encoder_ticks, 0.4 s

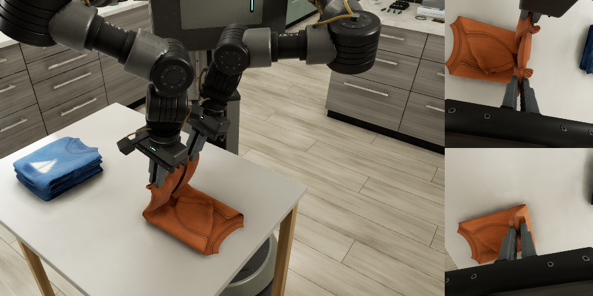R joints 98 21 -120 113 -73 3 49, 428 -221 142, -11 -17 -98, -75 -63 20, 8. L joints 80 -5 -99 110 -64 -26 149, 352 -131 146, 9 -40 -91, -77 -60 19, 7. Torso joints 853. Base. Camera 1109 -223 702, -80 18 -58, 22 98 0
3159,2290,685,3336,1222,2080,2601,8,2958,1989,921,3300,1316,1754,3738,7,853,0,0,2048

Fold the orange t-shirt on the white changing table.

3139,2137,620,3094,1253,2178,2509,8,2913,2122,923,3259,1404,1787,3588,8,852,0,0,2048
